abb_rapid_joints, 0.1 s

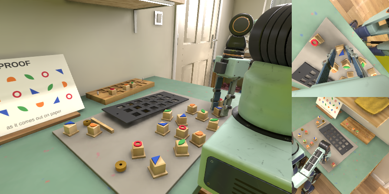R joints 126 95 98 141 -83 94 -45, 204 -230 41, 5 9 -99, -87 49 0, 41. Torso joints 317. Base. Camera 20 372 301, 63 -69 -36, -74 -68 0
MoveAbsJ [126.0,94.8,97.7,140.9,-82.9,94.4,-45.2], vmax, fine, tool0;
g_MoveTo 40.9;
Set_torso [316.8];
Set_base [0.0,0.0,0.0];

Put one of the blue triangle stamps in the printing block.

MoveAbsJ [126.0,95.1,97.9,140.9,-82.9,94.8,-45.2], vmax, fine, tool0;
g_MoveTo 13.8;
Set_base [-0.1,0.0,0.0];
